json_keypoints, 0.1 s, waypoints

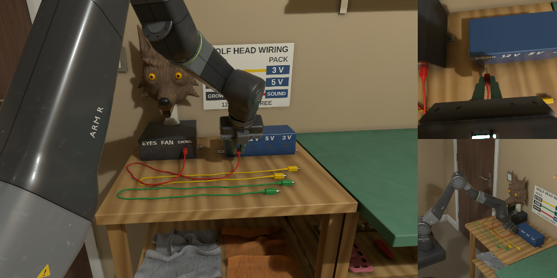R 638 -315 50, 51 -1 -86, -1 -100 0, 12. Camera -75 -206 347, 94 -3 -34, -4 -100 -3
{"arm": {"points": [576.5, -314.3, 153.8, 637.7, -299.2, 50.4, 637.5, -331.2, 50.5]}}

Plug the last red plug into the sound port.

{"arm": {"points": [579.4, -314.4, 148.1, 640.8, -305.0, 45.0, 640.7, -325.0, 45.1]}}
